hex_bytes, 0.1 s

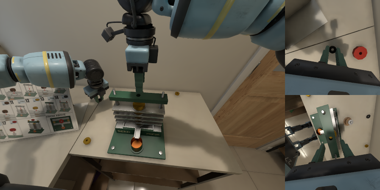R -6 180 252, 0 100 0, 10 0 100, 50. L -254 394 400, -22 96 15, 58 1 81, 21. Base. Head 5 42. Camera 450, 0 67 74, 100 0 0

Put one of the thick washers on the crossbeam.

73286F7848008008008BD7B683578E7E2810815E3E800800800800800
